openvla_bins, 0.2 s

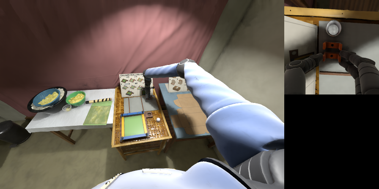R 63 27 1215, 0 69 72, 14 72 -68, 47, tips 0 -36 177, 15 34 178, -15 33 178. Base. Camera 935, 0 -70 -72

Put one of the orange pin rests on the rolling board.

128 128 128 128 128 128 52 128 135 126 128 126 127 128 127 127 128 128 128
